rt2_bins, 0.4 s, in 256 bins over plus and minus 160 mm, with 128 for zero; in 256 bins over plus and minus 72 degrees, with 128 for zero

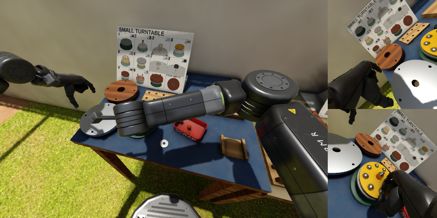R 420 126 55, 4 0 -100, 100 8 4, 10, tips 17 28 107, 18 61 108, 6 44 67, -10 42 59, -22 40 54. L 502 397 103, 0 0 -100, -95 30 0, 56, tips 15 2 125, 15 -95 125, 7 -43 75, -10 -41 66, -21 -39 60. Base. Head 6 40. Camera 156 12 465, 65 7 -76, 10 -100 -1

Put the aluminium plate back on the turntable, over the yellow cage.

0 128 128 128 128 128 128 218 128 128 128 128 130 128 128 128 132 128 126 131 129 127 130 128 128 128 128 128 128 106 128 128 128 128 128 128 128 128 128 128 128 128 128 128 128 128 128 128 128 128
